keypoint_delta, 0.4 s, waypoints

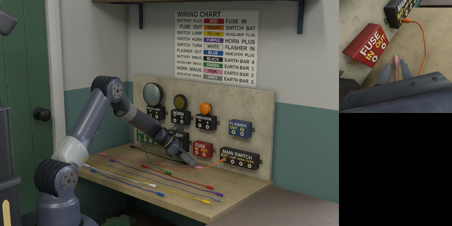R 96 619 1816, 76 66 -1, -1 0 -100, 28. Base. Camera 1432, 0 22 98, 100 0 0

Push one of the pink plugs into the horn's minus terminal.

R516518503504498491500498492 B500500500
